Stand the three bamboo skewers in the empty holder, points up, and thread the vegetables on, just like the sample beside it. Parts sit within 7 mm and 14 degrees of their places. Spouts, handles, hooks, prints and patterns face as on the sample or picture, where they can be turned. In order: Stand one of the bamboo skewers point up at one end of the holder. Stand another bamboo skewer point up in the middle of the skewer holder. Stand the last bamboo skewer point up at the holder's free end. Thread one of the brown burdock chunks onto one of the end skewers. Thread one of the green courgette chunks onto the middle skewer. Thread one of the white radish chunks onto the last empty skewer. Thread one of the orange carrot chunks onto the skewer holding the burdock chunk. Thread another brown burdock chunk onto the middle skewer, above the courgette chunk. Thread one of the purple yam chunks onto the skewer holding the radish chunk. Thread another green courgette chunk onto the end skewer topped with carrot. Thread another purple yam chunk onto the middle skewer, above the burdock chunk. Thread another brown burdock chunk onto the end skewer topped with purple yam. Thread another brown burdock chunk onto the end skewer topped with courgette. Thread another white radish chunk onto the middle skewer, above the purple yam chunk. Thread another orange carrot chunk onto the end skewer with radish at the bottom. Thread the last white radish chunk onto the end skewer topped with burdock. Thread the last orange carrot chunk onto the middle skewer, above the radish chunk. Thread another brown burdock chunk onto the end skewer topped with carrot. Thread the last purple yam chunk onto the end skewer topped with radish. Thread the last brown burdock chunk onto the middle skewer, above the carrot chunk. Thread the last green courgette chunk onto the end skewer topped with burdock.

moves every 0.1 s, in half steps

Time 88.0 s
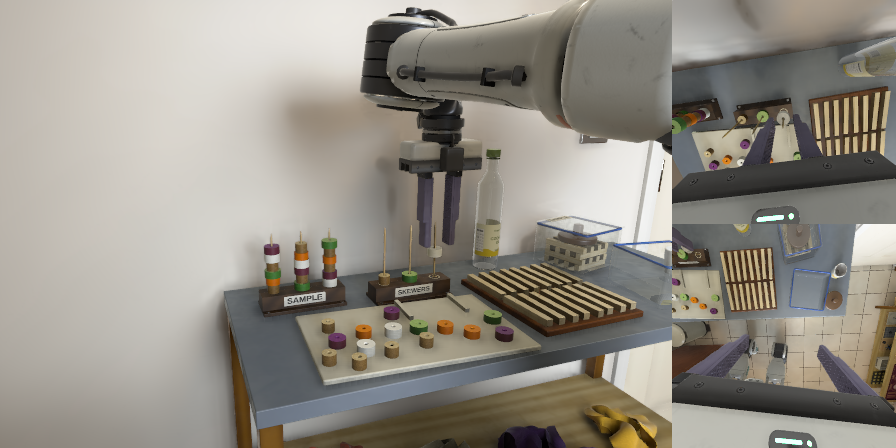C515 R631513414500600500599500514128e700458386 L544563449500600500595500532034e519493378

hold
L498500500500500500475
hold
hold
hold
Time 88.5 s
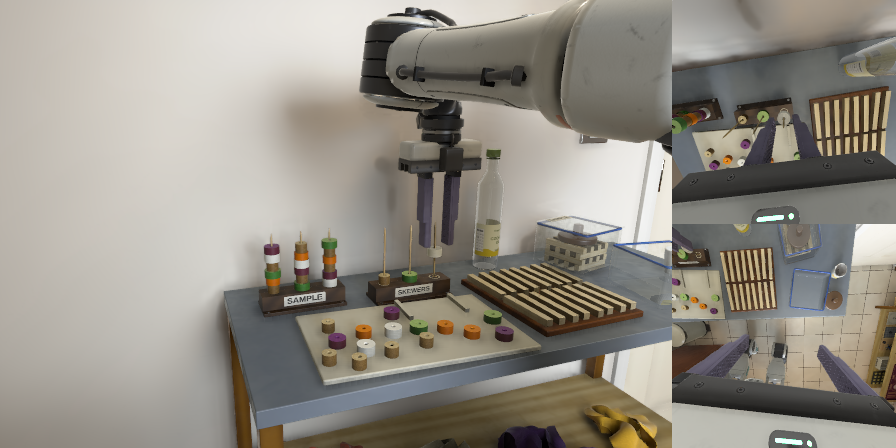C515 R631513414500600500599500514128e700458386 L543563449500600500595500532021e518493378

hold
hold
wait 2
L500512500
L500522500
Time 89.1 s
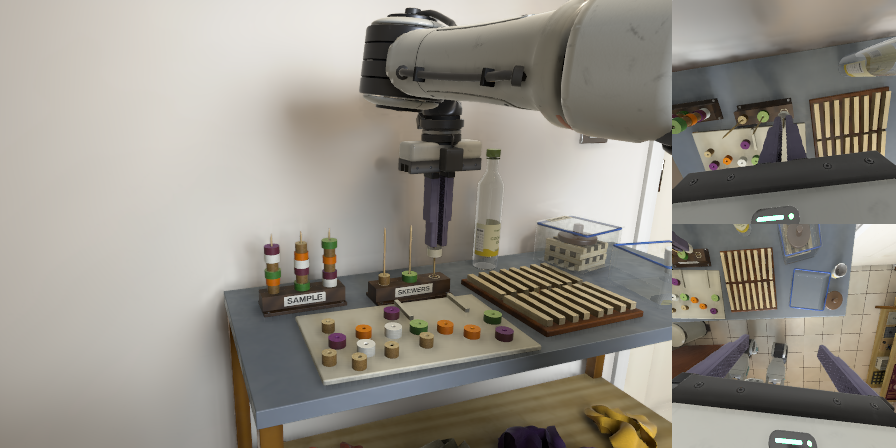C515 R631513413500600500599500514128e700458386 L543564449500600500595500532008e518493378

L500532500e502510502
L498542500e502514502
L498558500e504520502
L496574498e506530506
